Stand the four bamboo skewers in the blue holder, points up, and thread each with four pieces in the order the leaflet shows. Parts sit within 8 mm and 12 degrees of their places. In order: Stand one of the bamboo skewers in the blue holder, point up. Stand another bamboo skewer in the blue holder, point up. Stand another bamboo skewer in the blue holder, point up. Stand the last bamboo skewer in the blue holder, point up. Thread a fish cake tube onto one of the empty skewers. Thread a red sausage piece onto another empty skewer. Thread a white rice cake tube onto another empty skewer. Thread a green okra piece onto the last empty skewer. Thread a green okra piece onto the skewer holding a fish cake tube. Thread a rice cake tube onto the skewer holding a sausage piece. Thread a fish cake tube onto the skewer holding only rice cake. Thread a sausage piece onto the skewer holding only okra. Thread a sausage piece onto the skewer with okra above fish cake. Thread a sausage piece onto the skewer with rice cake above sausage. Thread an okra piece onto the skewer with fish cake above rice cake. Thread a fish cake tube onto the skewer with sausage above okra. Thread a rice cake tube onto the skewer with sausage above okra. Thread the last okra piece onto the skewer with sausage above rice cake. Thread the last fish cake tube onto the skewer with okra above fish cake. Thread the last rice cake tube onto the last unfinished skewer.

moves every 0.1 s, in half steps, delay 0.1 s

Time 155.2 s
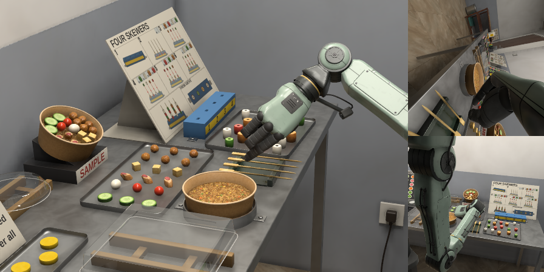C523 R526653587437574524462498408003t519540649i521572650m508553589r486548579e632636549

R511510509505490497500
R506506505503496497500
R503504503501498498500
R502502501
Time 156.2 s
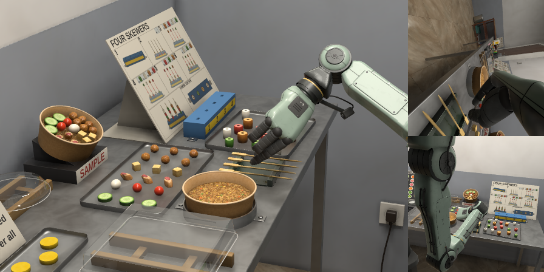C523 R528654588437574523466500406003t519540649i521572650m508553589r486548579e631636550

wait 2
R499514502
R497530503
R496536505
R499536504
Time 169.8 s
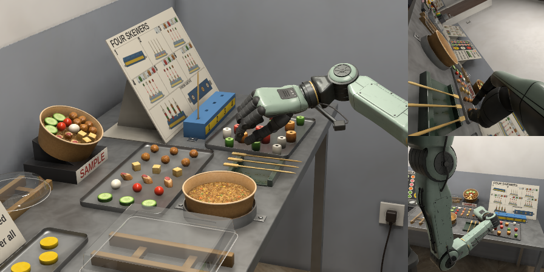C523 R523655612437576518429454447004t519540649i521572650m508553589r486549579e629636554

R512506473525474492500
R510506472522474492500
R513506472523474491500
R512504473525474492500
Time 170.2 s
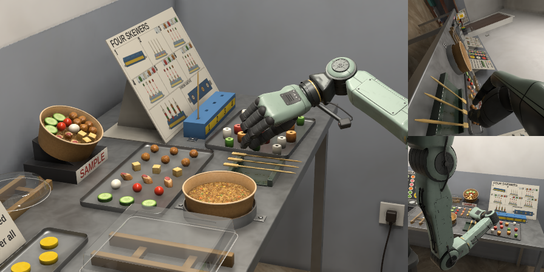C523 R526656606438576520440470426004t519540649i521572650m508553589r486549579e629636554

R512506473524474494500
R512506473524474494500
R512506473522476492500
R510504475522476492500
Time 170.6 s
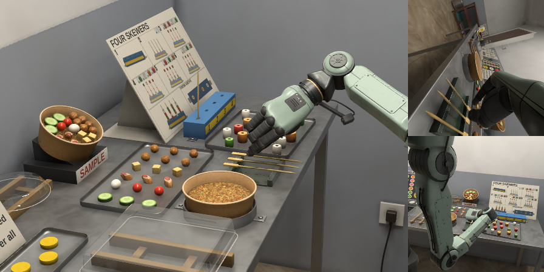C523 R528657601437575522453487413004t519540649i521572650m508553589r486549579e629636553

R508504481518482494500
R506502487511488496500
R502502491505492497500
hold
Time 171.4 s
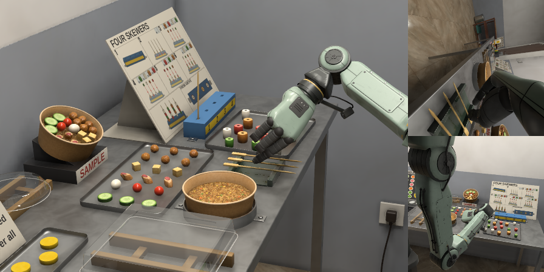C523 R530658596437575523466500406004t519540649i521572650m508553589r486549579e628636553

R500518500
R500532500500498500500
R500532500
R500524500
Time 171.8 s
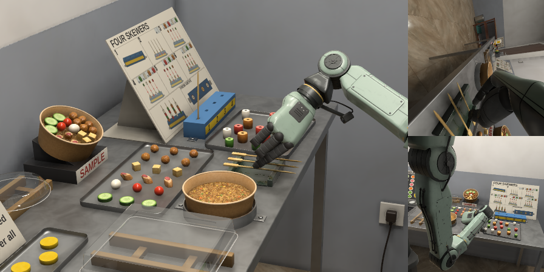C523 R529663596437575522467500406004t519540649i521572650m508553589r486549579e629636552

R500514500
R500506500
hold
hold
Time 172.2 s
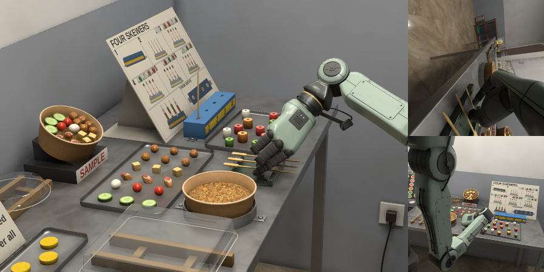C523 R530665596437575522467500406004t519540649i521572650m508553589r486549579e629636552

hold
Rt500504500i500498500
Rt500506500i500496500
hold
Rt500505500i500496500
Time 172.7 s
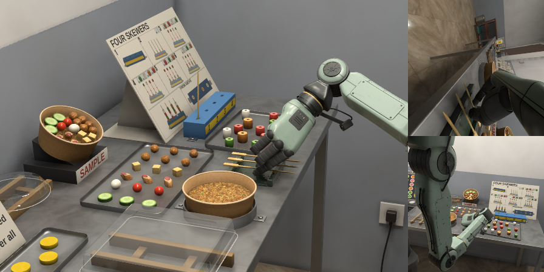C523 R530665596437575522467500406000t519545649i521569650m508553589r486549579e629636552

Rt500505500i500496500
Rt500505500i500496500
Rt500502499i500498499
Rt501503498i501497498m500500498r500500498
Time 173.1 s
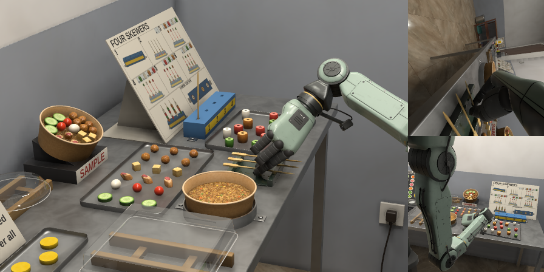C523 R530665596437575522467500406000t519547649i522567650m508553589r486549579e629636552

Rm500500496r500500497
Rt501505499i501495499r500500497
Rm500500497r500501497
R500488500499502502500
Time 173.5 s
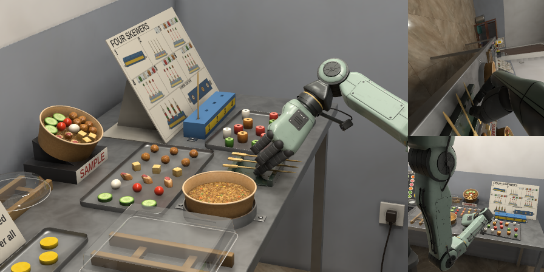C523 R530665596437574522466500406000t519548649i522567650m508553585r486549575e629636552

R500466503495506503500
R499454507487512503500
R497454510481518505500
R497460510478524505500
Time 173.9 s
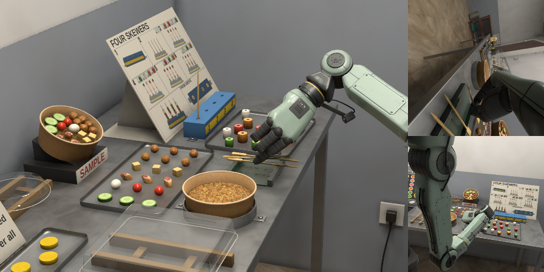C523 R529655598437575521456489411000t519548649i522567650m508553584r486550575e629636553

R497466510475526505500
R497470513475526508500
R496472517475526508500
R498474522476524506500
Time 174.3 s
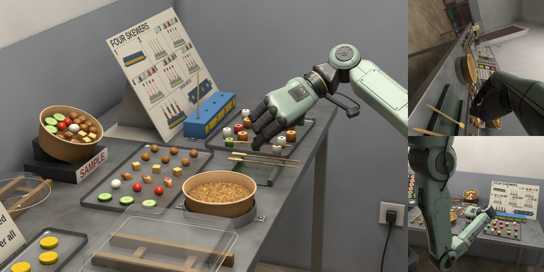C523 R529649600438576519442472423000t519548649i522567650m508553584r486550575e630636552

R497478526476524506500
R494480529475526508500
R494482532476526506500
R495484535476526506500
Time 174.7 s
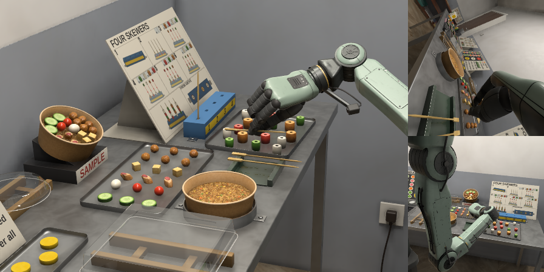C523 R527644608438577516430454446000t519548649i522567650m508553584r486550575e630636552

R495486537476526506500
R495486540476526506500
R494486542476528506500
R493486543476528506500
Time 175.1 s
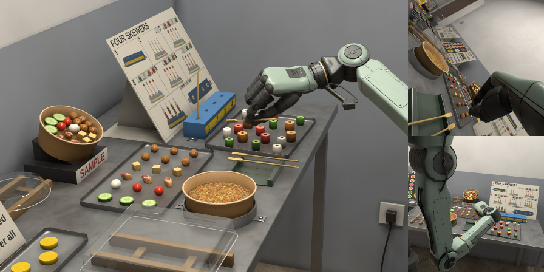C523 R526641616438577514424444468000t519548649i522567650m508553584r486550575e630636553

R493488543476526506500
R493490543476526506500
R494490545478526508500
R494490545478526508500
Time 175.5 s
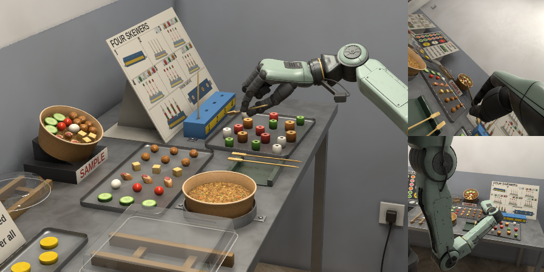C523 R525639626436576512423436495000t519548649i522567650m508553584r486550575e629636555

R494492547476528506500
R493492549476528506500
R492490550476526506500
R492492550476526506500
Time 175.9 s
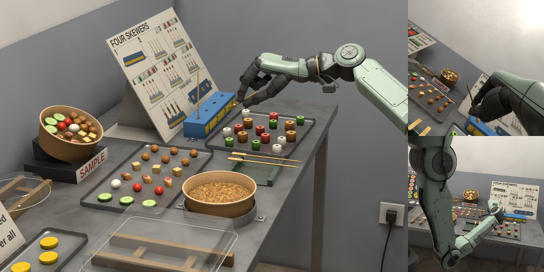C523 R523637636435575510428434523000t519548649i522567650m508553584r486550575e627636558

R493494552476526506500
R493494552476528506500
R494496555476528506500
R492496556478526505500
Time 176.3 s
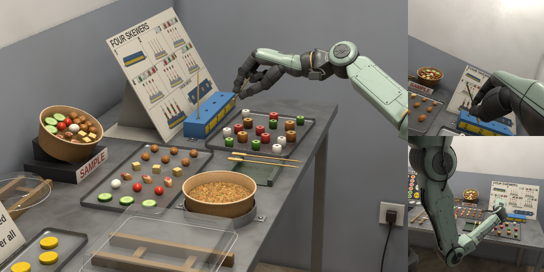C523 R521635650433573509440439552000t519548649i522567650m508553584r486550575e624635562

R492496556478526505500
R492496556476528506500
R491496558476528506500
R491498558476526504500
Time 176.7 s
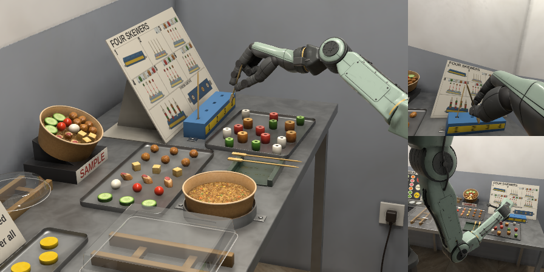C523 R519634663431572509456448573000t519548649i522567650m508553584r486550575e620634568

R491500558476526504500
R490498559476526506500
R491498560476526506500
R493500562476528504500
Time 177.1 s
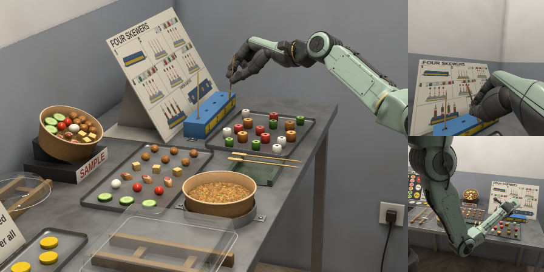C523 R517634675429570508471461587000t519548649i522567650m508553584r486550575e615631576

R490502562476528504500
R490502562475526505500
R492502563475526505500
R492500566476528504500
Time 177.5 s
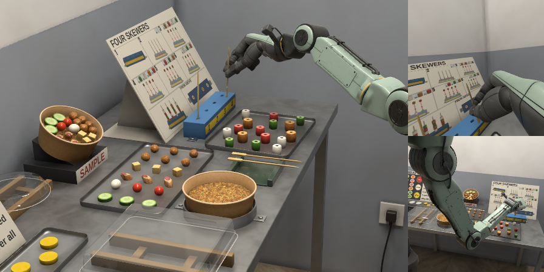C523 R515634689428568509491478597000t519548649i522567650m508553584r486550575e608626586

R492502566476528504500
R491502560478526505500
R492502556479522503500
R494502545483518502500
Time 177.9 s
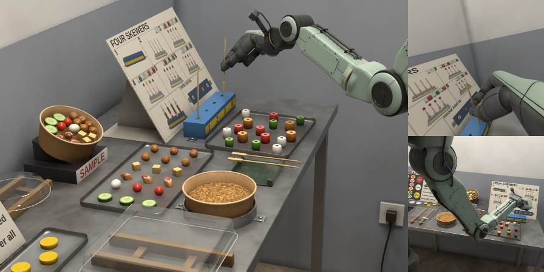C523 R513635703427567510510496599000t519548649i522567650m508553584r486550575e601619596

R496500533487514503500
R496502523492510501500
R499500514496506499500
R499500507497504500500
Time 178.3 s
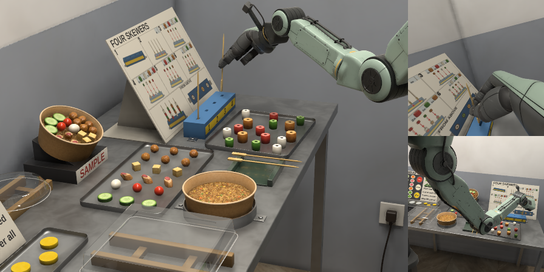C523 R512635709426567511518504598000t519548649i522567650m508553584r486550575e598615601

R500502503
R500500503
hold
hold
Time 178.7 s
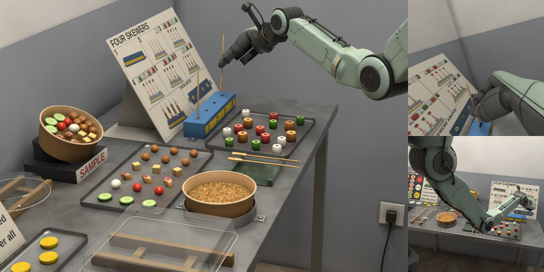C523 R512635709426567511519505598000t519548649i522567650m508553584r486550575e598614602

hold
R497504497498506496500
R495508496496512492500
R495510496498510493500
R497512497498504496500
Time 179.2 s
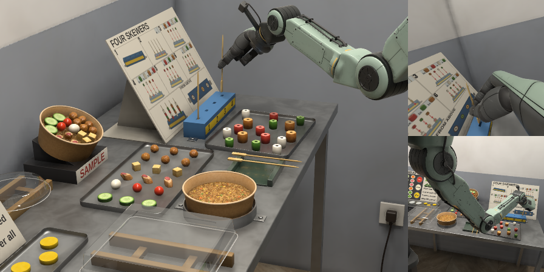C523 R512637709430570514525505597000t519548649i522567650m508553584r486550575e596614601

R500516500
R500518500
R500526500
R500532500
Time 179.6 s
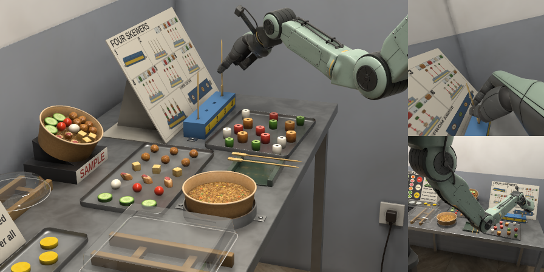C523 R512640709430570514525506597000t519548649i522567650m508553584r486550575e596614601

R500534500500502500500
R500530500
R501520498
hold
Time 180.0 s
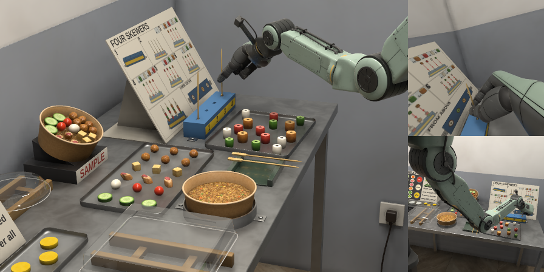C523 R512647709430570514526506596000t519548649i522567650m508553584r486550575e596614600

hold
hold
Rt501504499i500497499m500500499
R500502500t500501500i500499500m500500499
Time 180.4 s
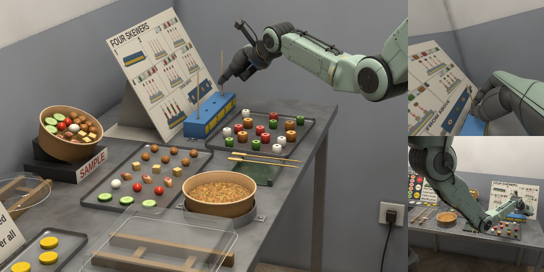C523 R512648709431570514526506596000t519548649i522567650m508553584r486550575e596615600

Rt500499500i500501500m500500501
Rm500500501
Rt500499500i500501500
Rt500499500i500501500
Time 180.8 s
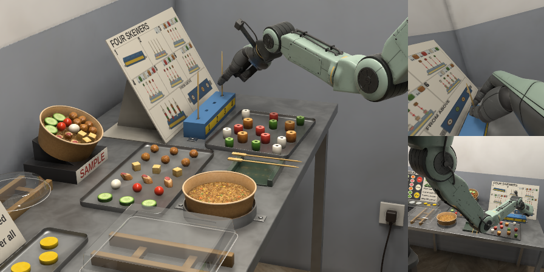C523 R512648709431570514526506596000t519546649i522568650m508553585r486550575e596615600

Rt500497500i500503500
R501498498t500493500i499506500m500500501r500500502
R514488493503496500500i499504500m500500503r500499503
R528480485507492498500r500499504
R530484473513486497500m500500503
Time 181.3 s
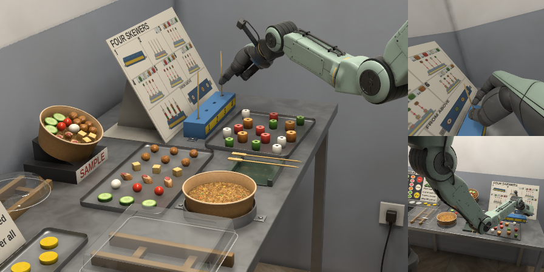C523 R516645706431571514522502598004t519540649i521573650m508553587r486549578e599617598

R518494463519480495500
R510502459524476494500m500500502r500500501
R505504460524474494500
R505504460522474495500
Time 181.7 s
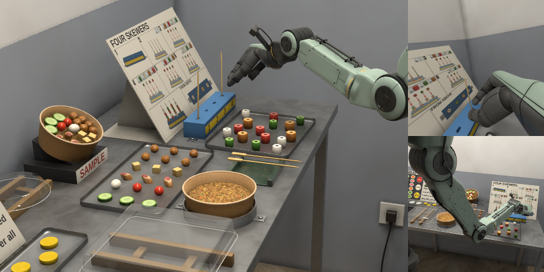C523 R518645698432572514506486599004t519540649i521573650m508553589r486549579e606624589

R506506458522474495500
R506506458524474494500
R505506460524474494500
R505506460522472495500
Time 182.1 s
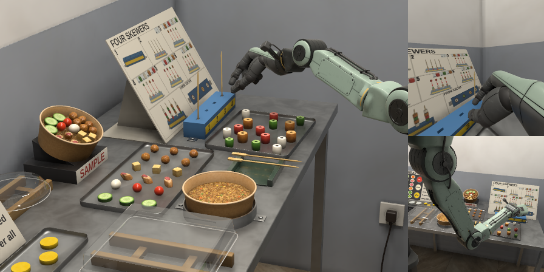C523 R519646689433573514485468594004t519540649i521573650m508553590r486549580e611628582

R506506458521472494500
R508504460522474495500
R506506461524474494500
R505506460524474494500
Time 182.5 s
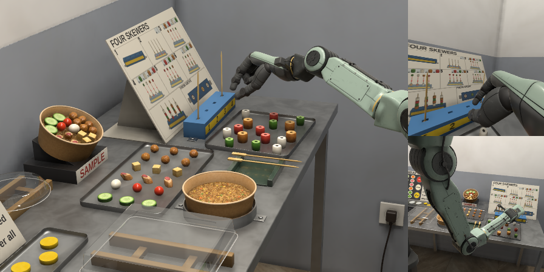C523 R521648680434574514465454582004t519540649i521573650m508553590r486549580e616631576

R505506460522474495500
R506506458521474494500
R506504458522472492500
R506506458524472494500
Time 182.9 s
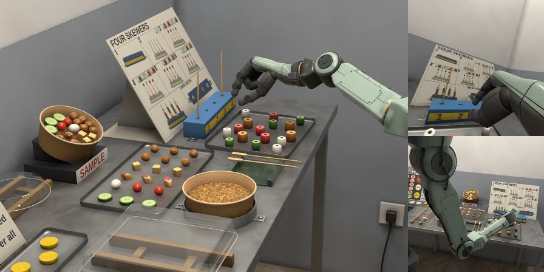C523 R522649671435575514448443563004t519540649i521573650m508553590r486549580e620633572

R505506460522474495500
R505506460522474495500
R506506458524472494500
R508506460522472492500
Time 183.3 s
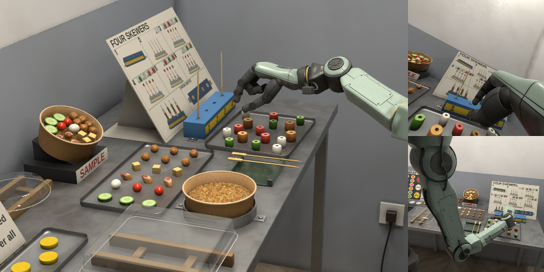C523 R524650661436575515434436540004t519540649i521573650m508553590r486549580e622634569

R505506460522474492500
R505506460522474492500
R506506458522474492500
R506506458521474494500
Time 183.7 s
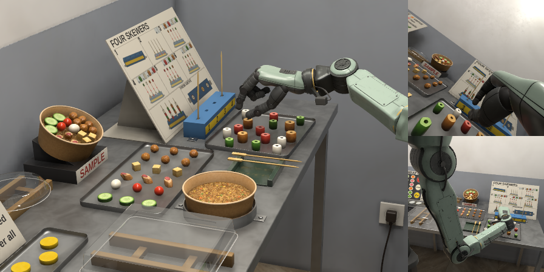C523 R525651651437576517425435511004t519540649i521573650m508553590r486549580e624634567

R505506460521472494500
R505506460522472492500
R506506461522474492500
R506506458522474492500
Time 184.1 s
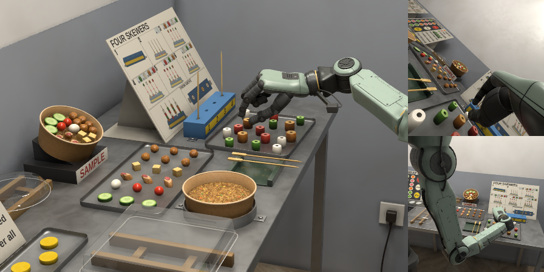C523 R527653642438576518422440484004t519540649i521573650m508553590r486549580e624634565

R506506458522474492500
R506506458524474494500
R505506460522472492500
R505506460522472492500
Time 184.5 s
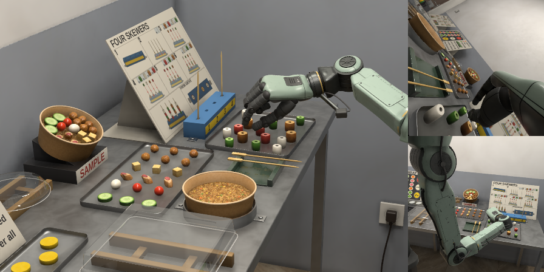C523 R528654633438576519425449458004t519540649i521573650m508553590r486549580e625635564

R506506461522474492500
R508506460521474494500
R506504458521474494500
R506506458522474492500
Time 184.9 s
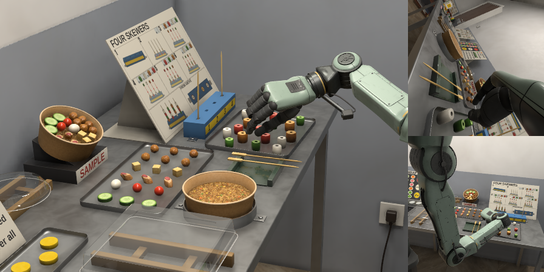C523 R529655624438576520432461438004t519540649i521573650m508553590r486549580e625635562

R505506460522474492500
R505506460522474492500
R506504458524474494500
R506504458524474494500
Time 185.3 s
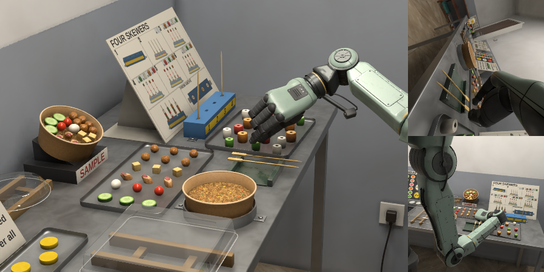C523 R531656615438575522445477420004t519540649i521573650m508553590r486549580e626635559

R506506458522474492500
R506506461519476493500
R505504465519478493500
R503502474515482494500
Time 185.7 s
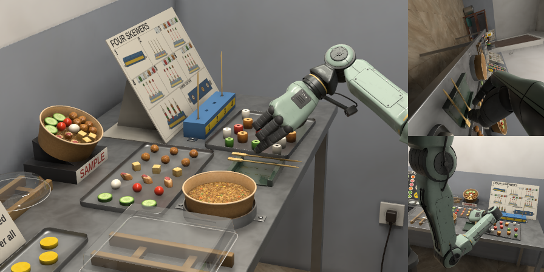C523 R532657606438575523461497408004t519540649i521573650m508553590r486549580e626636557

R501502483508488496500
R502502491504494498500
R501502496503498500500
hold
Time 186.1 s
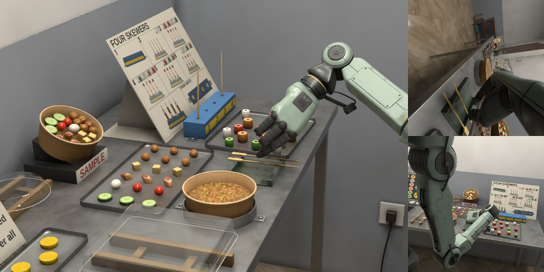C523 R532658604437574524465500406004t519540649i521573650m508553590r486549580e627636556

R500500497500498500500
hold
hold
hold
R500516500
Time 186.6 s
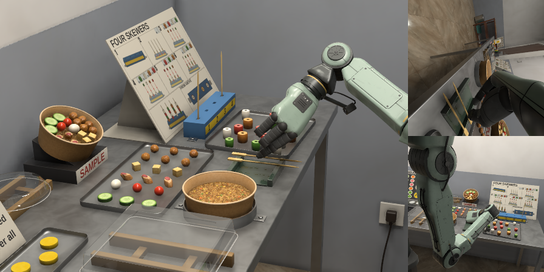C523 R532658604437574523466500406004t519540649i521573650m508553590r486549580e627636556

R500532500500498500500
R500532500
R500524500
R501514498
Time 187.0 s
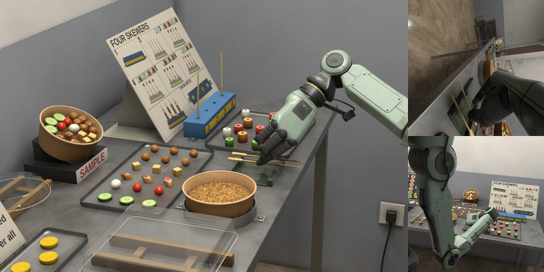C523 R532664604437574522467500406004t519540649i521573650m508553590r486549580e627636555

R501508498
R500502500
hold
hold
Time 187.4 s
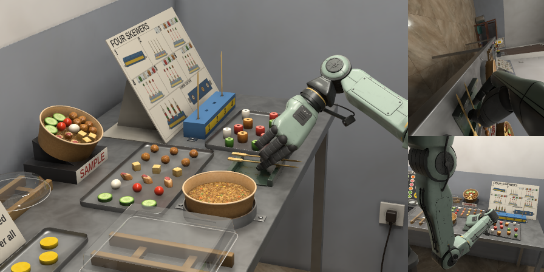C523 R532665603437574522467500406004t519540649i521573650m508553590r486549580e627636555

hold
Rt500505500i500496500
Rt500507500i500494500
Ri501494500
Rt500507500i501494500
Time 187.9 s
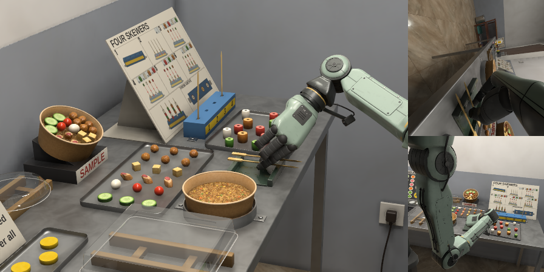C523 R532665603437574522467500406000t519545649i522568651m508553590r486549580e627636555

Rt500502499
Rt501504498i501496498m500500498r500500498
Rm500500496r500500497
Rt501507499i501495499r500500496
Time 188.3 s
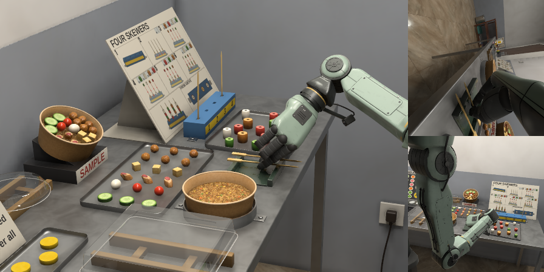C523 R532665604437574522467500406000t520547649i522566650m508553587r486549577e627636555

Rm500500497
R500488500497502500500m500500498
R500466503494506501500
R498454506490512502500
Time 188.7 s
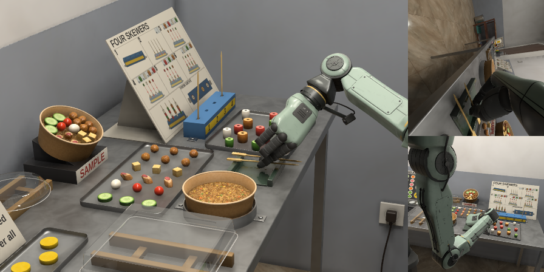C523 R532660604437575522464497407000t519548650i522566651m508553584r486549575e627636556

R496454507482518503500
R495460512475524505500
R494468516476526506500i500494498m500500499r500501499
R495474519476526506500
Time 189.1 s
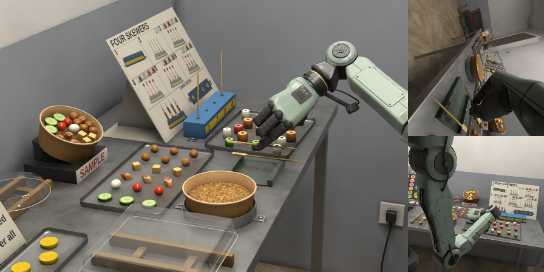C523 R531652607439576520448480417000t519548650i522566651m508553584r486549575e627636556

R492476522474526507500
R493480528475526508500
R493484530476526506500
R492484532476526506500
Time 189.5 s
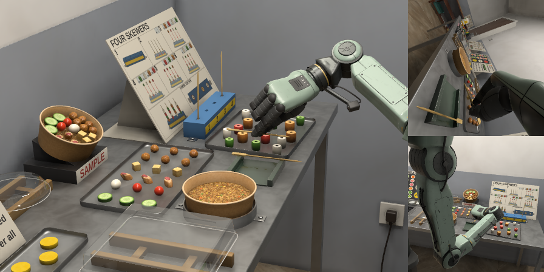C523 R530647613439577517434462435000t519548650i522566651m508553583r486550574e627636557

R490484534476526506500
R490484534476526506500
R490486534476526506500
R491488536476528506500
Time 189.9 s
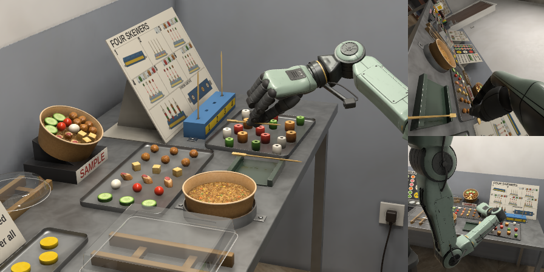C523 R528644620439578515426450455000t519548650i522566651m508553583r486550574e627636558

R491486536478528508500
R491486536478526508500
R489488538476526506500
R489488538476526506500
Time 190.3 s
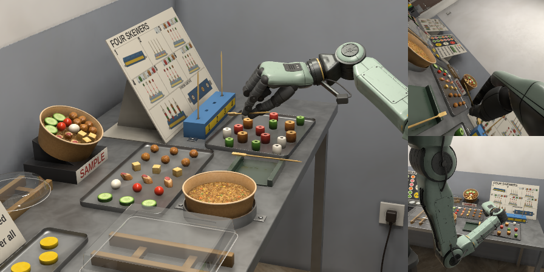C523 R525641628438577513422440481000t519548650i522566651m508553583r486550574e626635559

R489488538476528506500
R489490538476528506500
R491490536478526508500
R491490539479526506500
